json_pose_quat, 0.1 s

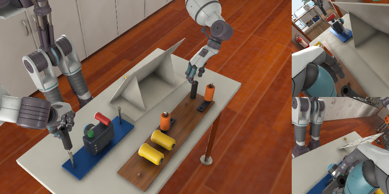R 479 -368 256, 0 0 -100, -34 94 0, 20, tips 21 38 152, 33 80 154, 9 77 154. L 663 302 151, 0 0 -100, 18 98 0, 42, tips 22 -27 154, 34 -89 155, 9 -90 155. Base. Camera 1124 -718 1080, -43 57 -70, 80 60 0
{"right": {"position": [0.479, -0.368, 0.256], "rotation": [0.001, 0.171, -0.985, 0.002], "gripper": 0.020, "thumb": [0.021, 0.038, 0.152], "index": [0.033, 0.080, 0.154], "middle": [0.009, 0.077, 0.154]}, "left": {"position": [0.663, 0.302, 0.151], "rotation": [0.001, 0.088, 0.996, 0.002], "gripper": 0.042, "thumb": [0.022, -0.027, 0.154], "index": [0.034, -0.089, 0.155], "middle": [0.009, -0.090, 0.155]}, "base": [0.000, 0.000, 0.000]}

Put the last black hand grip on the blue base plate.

{"right": {"position": [0.480, -0.369, 0.253], "rotation": [0.007, 0.171, -0.985, -0.006], "gripper": 0.005, "thumb": [0.024, 0.068, 0.141], "index": [0.031, 0.064, 0.149], "middle": [0.008, 0.065, 0.148]}, "left": {"position": [0.663, 0.302, 0.139]}}
